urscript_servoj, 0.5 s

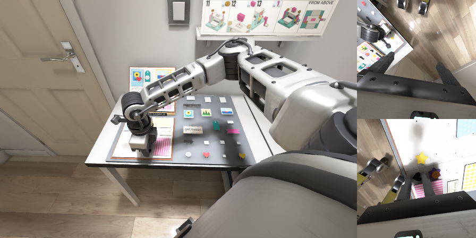R joints 85 33 -107 107 -100 73 24, 395 -107 843, 0 0 -100, 79 -62 0, 28. L joints 144 26 -112 89 -43 97 -124, 388 110 1228, 0 0 -100, 0 100 0, 110. Torso joints 413. Base. Head -35 46. Camera 106 -46 1287, 57 -40 -72, -57 -82 0
servoj([1.4908, 0.5777, -1.8641, 1.8666, -1.7414, 1.2685, 0.4205]) # right
rq_move(190) # right
servoj([2.5168, 0.4576, -1.9581, 1.5453, -0.7521, 1.6998, -2.1683]) # left
rq_move(0) # left
set_torso([0.413])
set_base([0.000, 0.000, 0.0000])
set_head([-0.6097, 0.8049])

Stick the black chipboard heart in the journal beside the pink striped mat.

servoj([1.4852, 0.5760, -1.8672, 1.8628, -1.7471, 1.2637, 0.4207]) # right
rq_move(254) # right
set_base([0.000, 0.000, 0.0001])
